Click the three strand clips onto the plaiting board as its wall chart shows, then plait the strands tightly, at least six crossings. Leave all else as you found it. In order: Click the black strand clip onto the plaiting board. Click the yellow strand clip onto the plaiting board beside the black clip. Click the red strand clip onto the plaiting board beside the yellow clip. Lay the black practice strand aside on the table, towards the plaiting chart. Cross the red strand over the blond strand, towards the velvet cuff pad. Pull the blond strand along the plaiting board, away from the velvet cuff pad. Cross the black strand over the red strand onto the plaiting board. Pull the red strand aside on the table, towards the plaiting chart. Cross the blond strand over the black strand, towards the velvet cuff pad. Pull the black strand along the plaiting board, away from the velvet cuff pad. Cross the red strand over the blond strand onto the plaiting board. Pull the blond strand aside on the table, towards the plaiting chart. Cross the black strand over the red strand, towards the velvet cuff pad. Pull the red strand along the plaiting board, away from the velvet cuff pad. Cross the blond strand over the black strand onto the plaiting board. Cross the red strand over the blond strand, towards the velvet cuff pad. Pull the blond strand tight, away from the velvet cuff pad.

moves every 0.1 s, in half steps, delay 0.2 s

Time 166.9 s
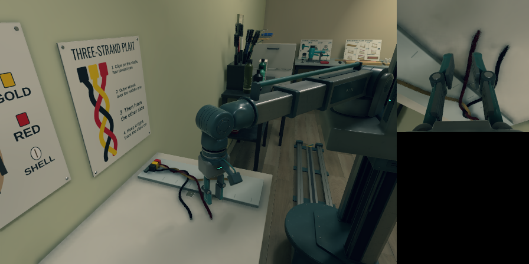C526 R510613374500600500417500444026e531556388

R567508600500410500500
R553506576502430501500
R536504553502450501500
R520502528502472499500
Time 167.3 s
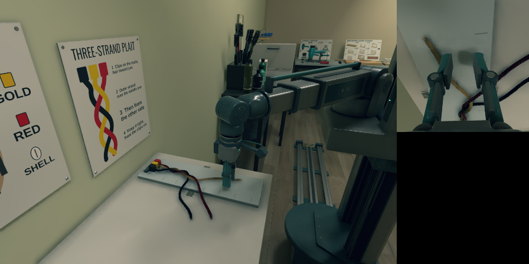C526 R523614394500600499463499407029e545557407

hold
hold
R499500502500498500500
hold
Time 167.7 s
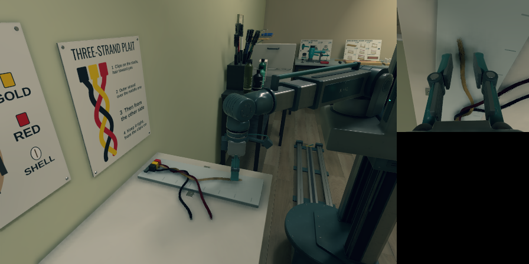C526 R527615401500600500485500401029e550558413

hold
R502510501500504500500
R502518499500506500500
R502526499500508500500
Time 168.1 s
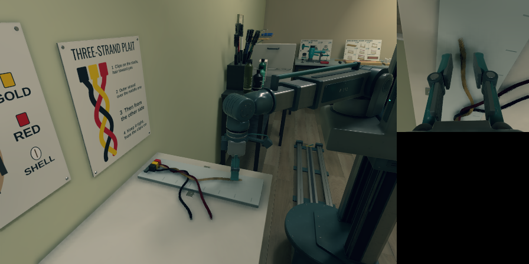C526 R527615401500600500486500401029e550558413

R502526501500508500471
R502518501
hold
R500502500
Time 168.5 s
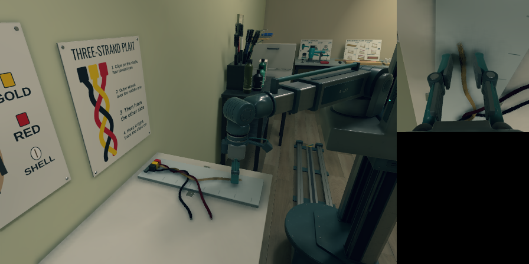C526 R528618401500600500482500402029e550561413

hold
hold
hold
hold
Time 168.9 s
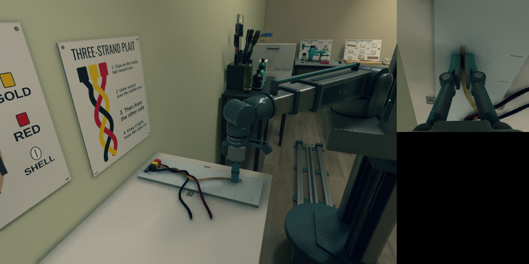C526 R528620401500600500481500402005e550562413

R500500500
R502490501
R507480506500496500500
R515474531500476500500
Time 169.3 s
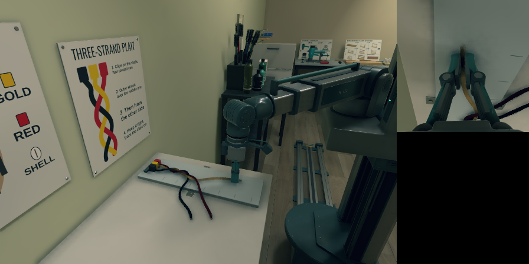C526 R528619401500600500481500402005e550562413

R521476563500452500500
R512484604500422500500
R495492631500402500500
R467498642500388500500
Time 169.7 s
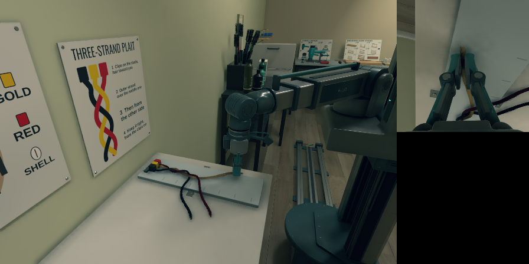C526 R530615408500600500498500400005e552559417

R442500636502386501500
R427500615502396501500
R424500592502412501500
R438500563502436501500
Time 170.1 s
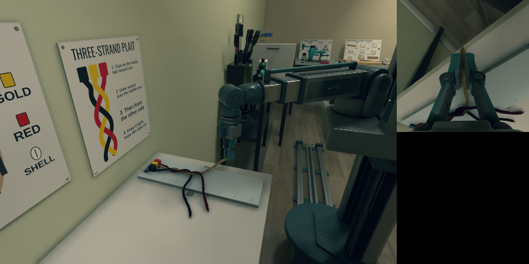C526 R524615431500600499559499419005e550558436

R459500539502458501500
R485500511502484501500
R508500492499508502500
R534500465499534502500
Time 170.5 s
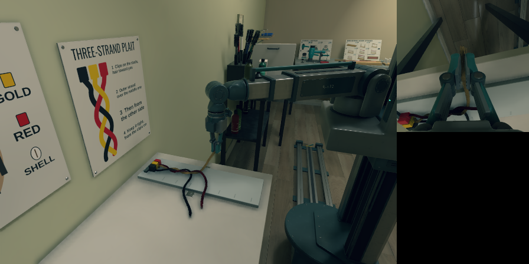C526 R514615442501600500584499446005e539558446

R556502444500558500500
R569504417500580500500
R574508399500592500500
R562518403500584500500
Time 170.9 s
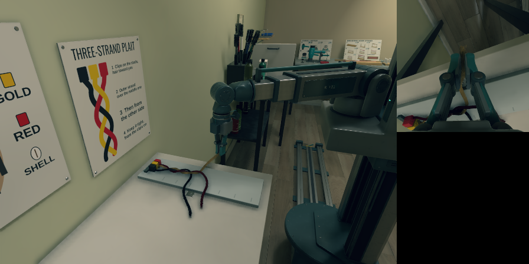C526 R520615435500600500570500429005e543558443

R545530421498566499500
R525536453498540499500
R512534478498520499500
R504522493
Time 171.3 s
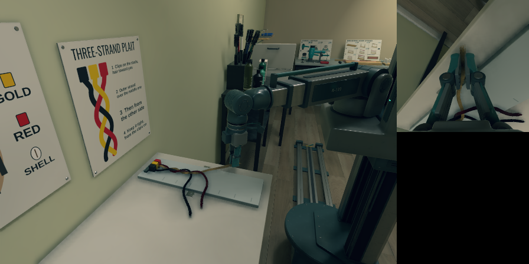C526 R531618420499600501531501405005e554560430

hold
R500504500
hold
hold
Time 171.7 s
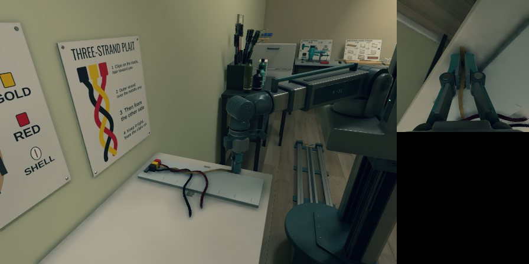C526 R532622418500600500525500403005e555564428

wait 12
R500500500500500500513
R500498500
hold
hold
hold
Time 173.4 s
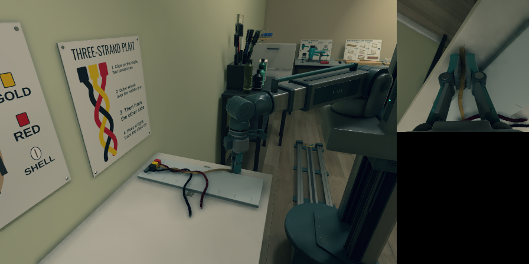C526 R532622418500600500526500403010e555564428

hold
R500496500
R500488500
R500470500500500500506
R500444500
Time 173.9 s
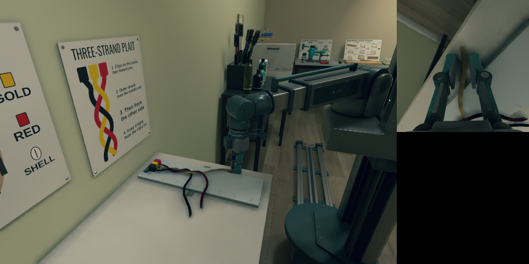C526 R532622418500600500526500403018e555564428

R500418500500500500540
R500396500500500500535
R500386500500500500540
R500388500500500500540
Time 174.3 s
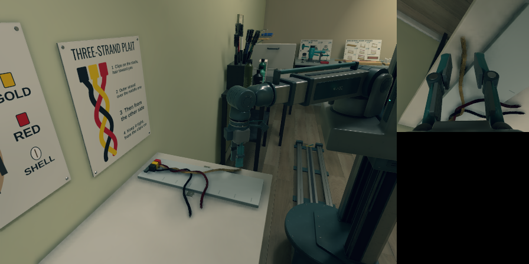C526 R532614418500600500526500403031e555557428

R500402500501500498539
R500428500
R500452500
hold
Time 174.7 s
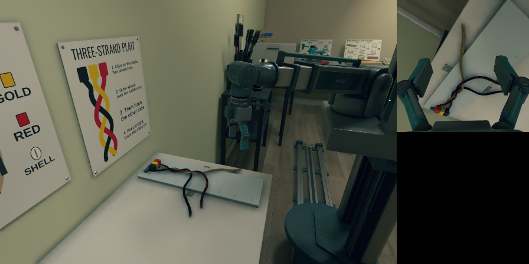C526 R532593418500600500526500403091e555541428

hold
hold
hold
hold
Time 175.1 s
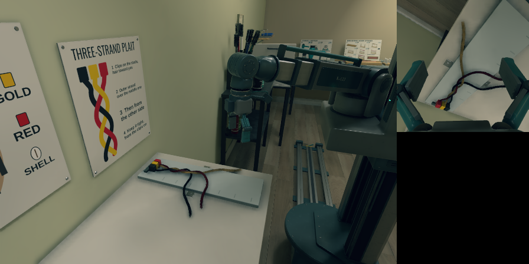C526 R532589418500600500526500403096e554536428

hold
hold
hold
hold
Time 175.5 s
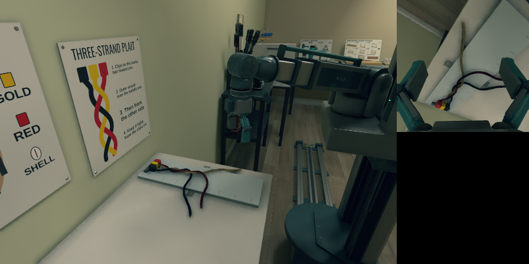C526 R532589418500600500526500403096e554536428

hold
hold
hold
hold
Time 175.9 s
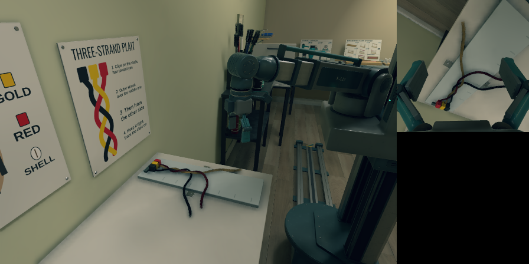C526 R532589418500600500526500403096e554536428

done
